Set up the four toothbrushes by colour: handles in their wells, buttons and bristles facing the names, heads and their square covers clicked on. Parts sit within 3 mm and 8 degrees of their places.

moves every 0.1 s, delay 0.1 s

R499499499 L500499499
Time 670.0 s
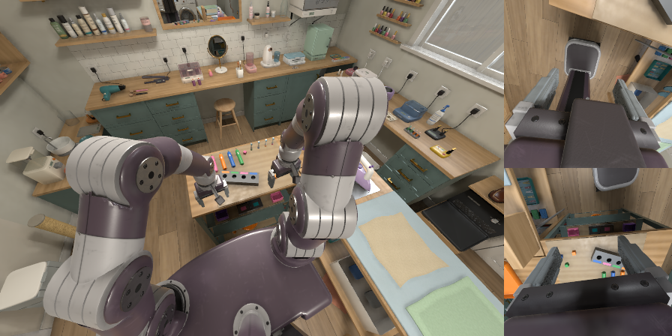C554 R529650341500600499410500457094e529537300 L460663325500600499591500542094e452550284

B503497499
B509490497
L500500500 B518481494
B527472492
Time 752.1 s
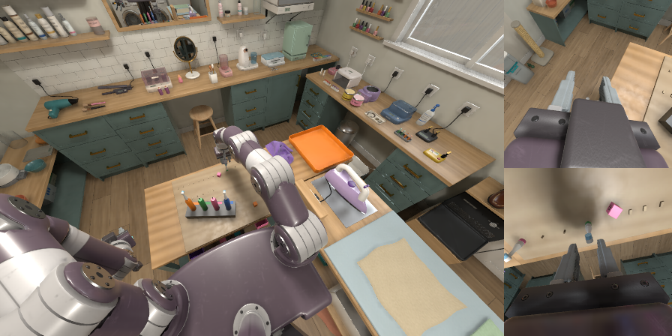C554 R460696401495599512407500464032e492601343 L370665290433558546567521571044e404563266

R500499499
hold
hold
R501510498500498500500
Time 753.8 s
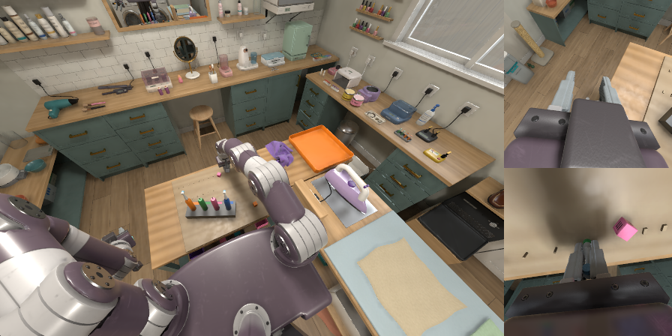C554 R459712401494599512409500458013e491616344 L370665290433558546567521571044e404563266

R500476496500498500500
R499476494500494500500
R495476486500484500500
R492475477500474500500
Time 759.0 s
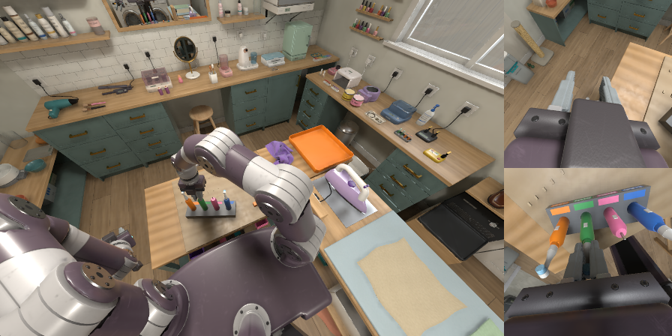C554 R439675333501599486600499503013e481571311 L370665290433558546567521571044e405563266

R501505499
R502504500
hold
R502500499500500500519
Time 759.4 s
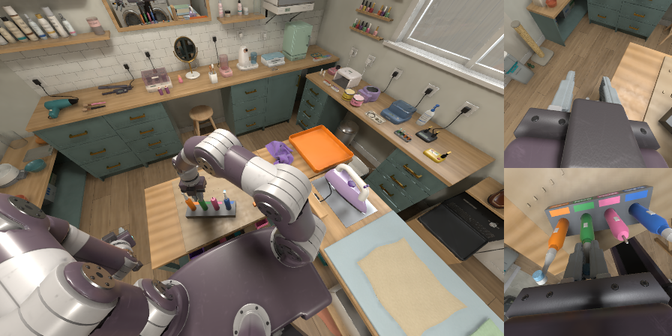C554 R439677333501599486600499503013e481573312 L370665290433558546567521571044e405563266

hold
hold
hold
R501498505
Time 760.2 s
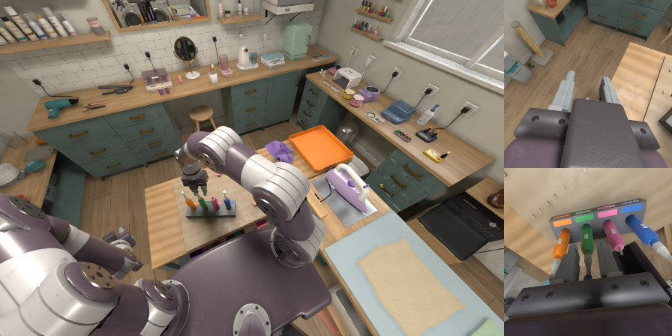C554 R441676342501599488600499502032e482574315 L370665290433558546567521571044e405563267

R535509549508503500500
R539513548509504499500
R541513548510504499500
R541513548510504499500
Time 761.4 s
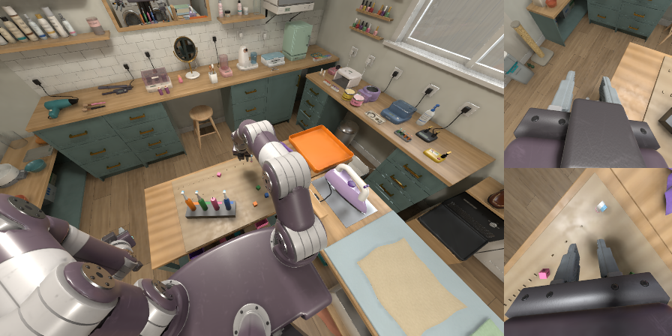C554 R487692403504597522599499486032e504589342 L370665290433558546567521571044e404563266

R526508530507503500500
R515504518505502500500
R506500507
hold
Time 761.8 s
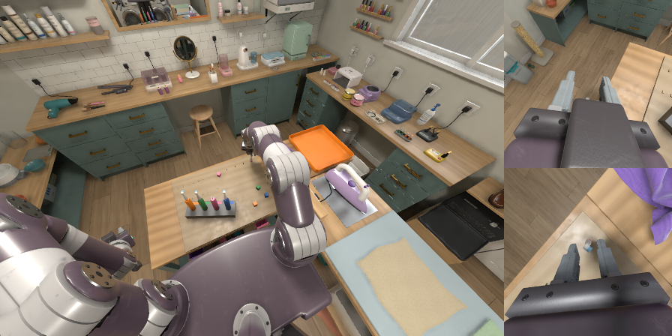C554 R498695417506595531598500482032e510597346 L370664290433558546567522571044e404562266

hold
hold
hold
R500510497500496500500
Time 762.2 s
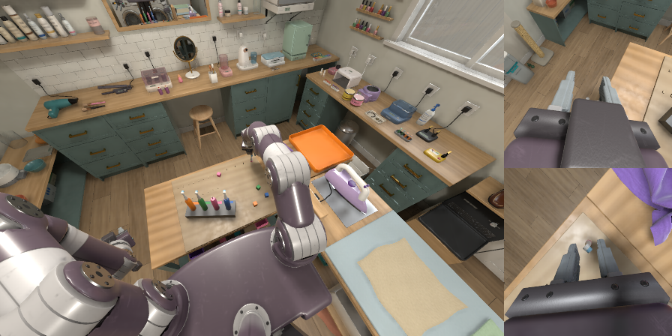C554 R498695417506595532598500482032e510597346 L370665290433558546567521571044e404562266

R498522495500493500500
R498533496501494500500
R499537497501496500500
R500529498500497500500
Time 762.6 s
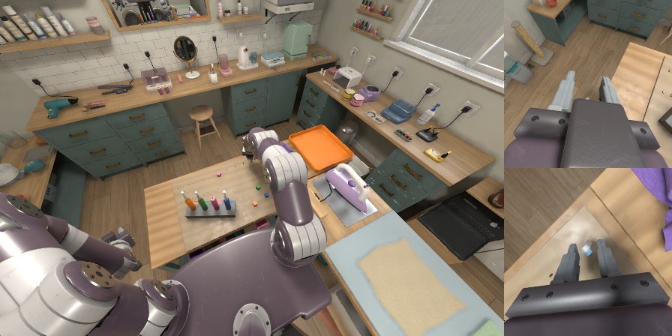C554 R498704416504595532599500489032e510603348 L370665290433558546567521571044e404562266

R500516499500499500468
hold
R500500498
hold
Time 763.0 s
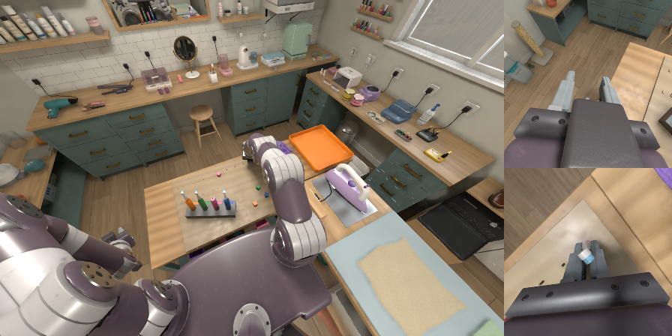C554 R497713416503595532600500491013e509610348 L370665290433558546567521571044e404562266

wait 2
R501498499
R501489499
R501479499
R500476497500502501500
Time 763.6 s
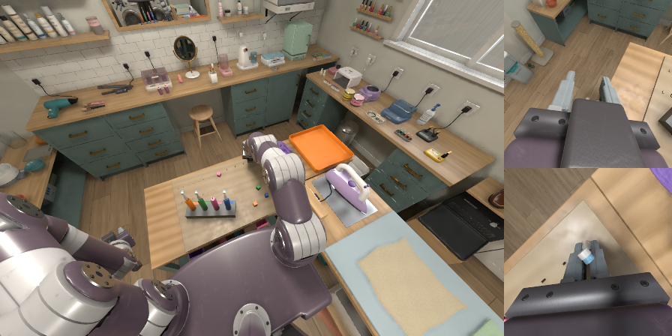C554 R497711415503595532600500491013e510609348 L370665290433558546567522571044e404563266

R498478494499506501500
R493478487498516503500
R488479480496525506500
R486482474495532508500
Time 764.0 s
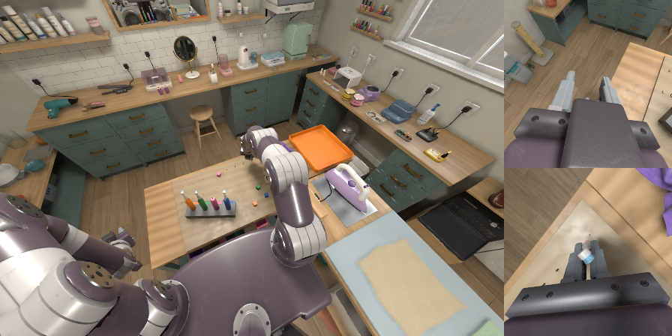C554 R495700412505595530597503474013e508600346 L370665290433558546567522571044e404563266

R484485470494536508500
R484486470494537509500
R483486470494537509500
R483486470494537509500
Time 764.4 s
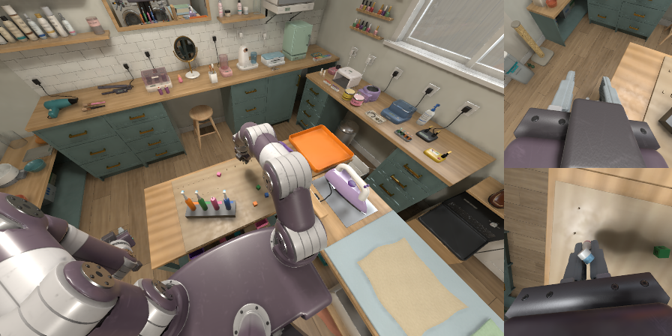C554 R489695401506597521574510433013e505591341 L370665290433558546567521571044e404563266

R483486470494537509500
R482486470493538509500
R482486470493538509500
R482486470494537509500
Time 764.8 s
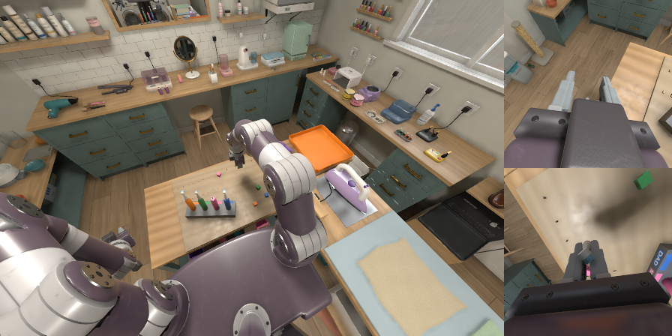C554 R482689389502599511525510404013e502584336 L370665290433558546567521571044e404563266

R482486471494537508500
R482486470493537505500
R483486470492537502500
R483486470491538500500
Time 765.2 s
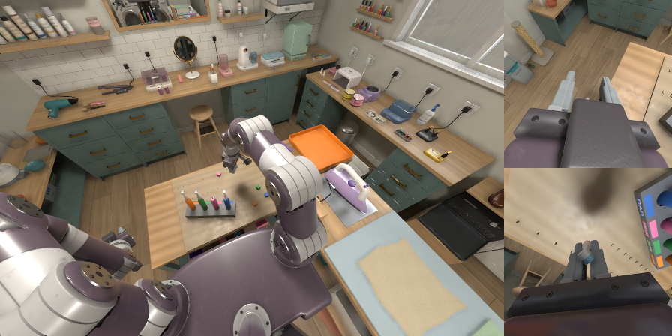C554 R473682374496600502462500407013e500577330 L370665290433558546567521571044e404563266

R484486470490538498500
R484485470489537497500
R483485470489537497500
R482485469490537497500
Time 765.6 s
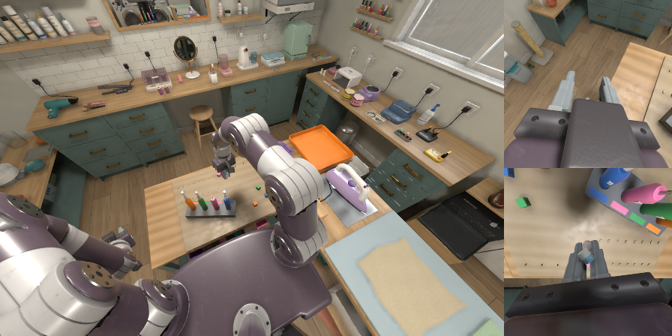C554 R465676362498599490418492443013e497572326 L370665290433558546567521571044e404563267

R483485469490538497500
R484486470490538498500
R484487470490537498500e496487494 Le501500500
R488493469490537497500
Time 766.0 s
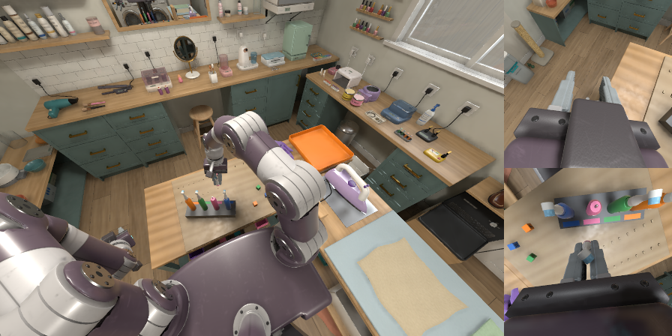C554 R458670349493597479400492497013e495568321 L370665290433558546567521571044e404563267

R493499469490535497500
R497501475492528498500
R500501483495519499500
R501501491497510500500
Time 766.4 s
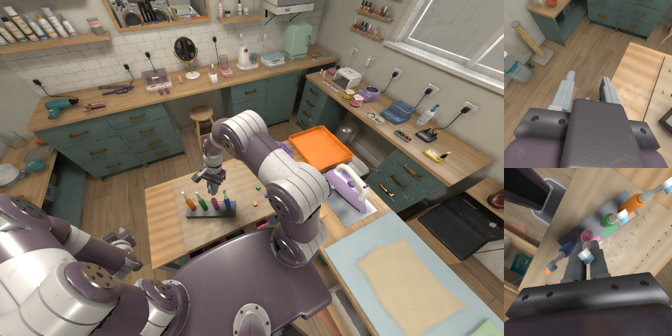C554 R455670338487595472408499539013e495565318 L370666290433558546567521571044e404564267

hold
hold
hold
R501501499
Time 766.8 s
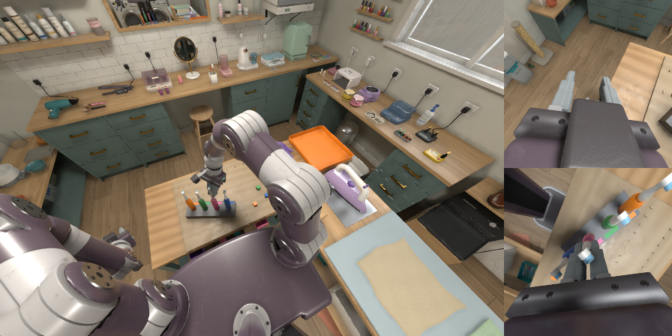C554 R455671336484594471412500547013e495565318 L370666290433558546567521571044e404564267

R500503498501501500500
R500506498
R500508499
R501510500500500501500
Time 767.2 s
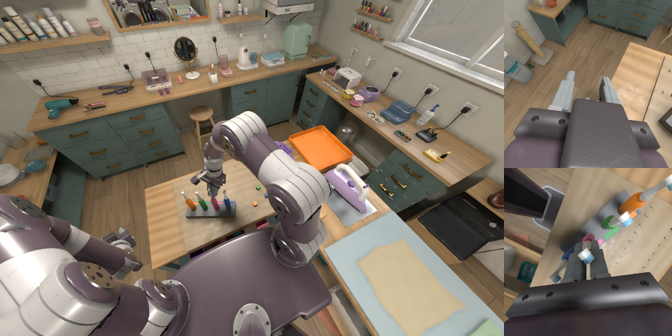C554 R455672335484595472412500548013e494565318 L370666290433558546567521571044e404564267

R501511500
R501513499
R502516499501500500500
R501515499
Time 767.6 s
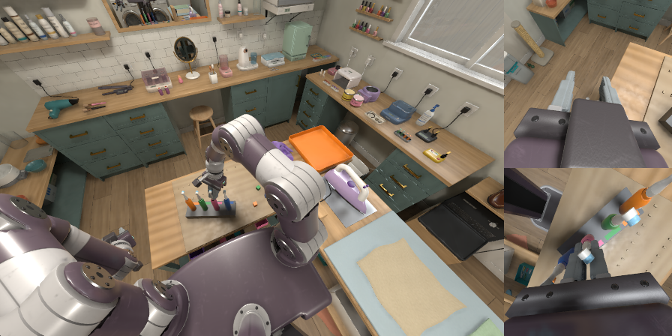C554 R454678336483594471412499548013e493569320 L370666290433558546567521571044e404564267

R501514499
R501500499500500500500
hold
hold
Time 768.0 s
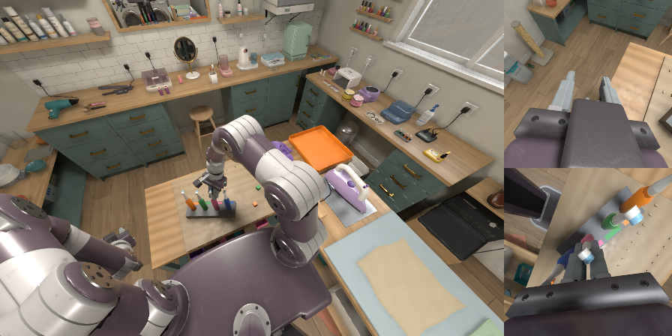C554 R454678336483594472412499548013e493569320 L370666290433558546567521571044e404564267

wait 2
R501497499
R501495499
R501493500
R501493500
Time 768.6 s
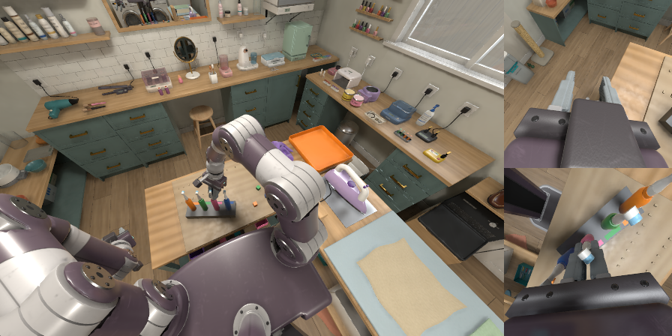C554 R455678336483594472412499548013e493569320 L370666290433558546567521571044e404564266

R501495499
hold
hold
hold
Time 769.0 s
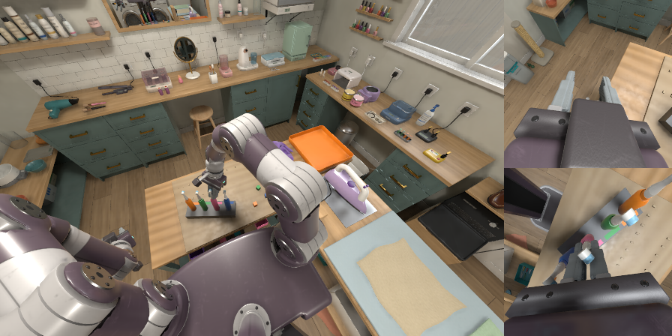C554 R454676336483594472412499548013e494568319 L370666290433558546567521571044e404564266

hold
hold
R501499500
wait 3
R501501500
R501504500
R501506499
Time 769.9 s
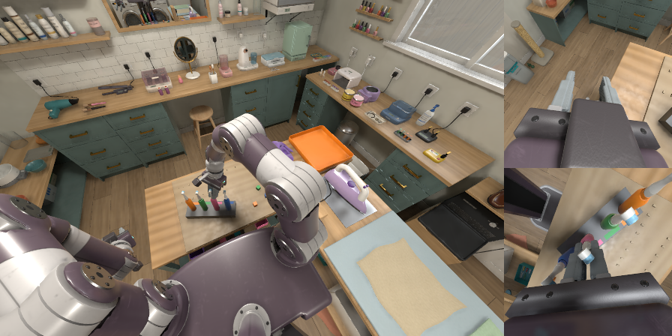C554 R454677336483594471412499548013e493568320 L370666290433558546567521571044e404564266

R501505499
hold
R502501499500500500519
hold
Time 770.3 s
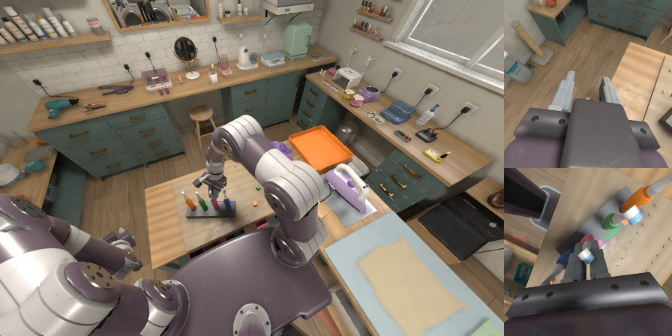C554 R454678336483594472412499548013e493569320 L370666290433558546567521571044e404564267

hold
hold
R502498501
R506496508
